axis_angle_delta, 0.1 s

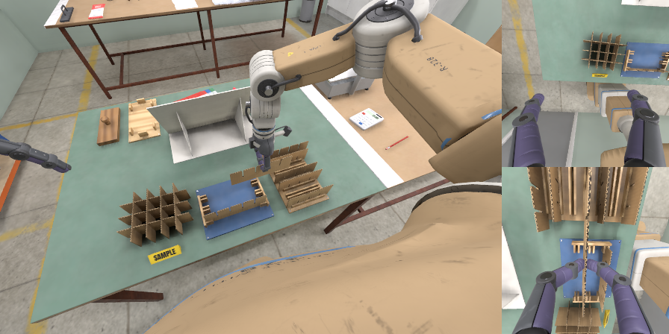R 400 -219 159, -5 0 -100, -100 9 5, 0, tips 0 -7 145, 0 7 146. L 384 256 415, 0 0 -100, 0 -100 0, 126, tips 0 75 146, 0 -74 147. Base. Head -25 55. Camera 83 -31 676, 52 -24 -82, -42 -91 0

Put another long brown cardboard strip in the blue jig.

right position: -0.7 5.6 0.0; rotation: 0.93 0.37 0.05 0.3; gripper: 0.0; thumb: 0.0 1.4 -0.7; index: 0.0 -2.0 -1.1
left position: 0.0 0.0 0.0
